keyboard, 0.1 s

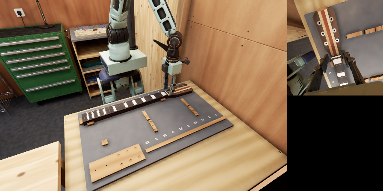R 143 497 659, 0 100 0, 41 0 -91, 52. Base. Camera 561, 0 64 77, 100 1 0

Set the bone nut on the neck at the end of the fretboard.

> a3 r15 z18
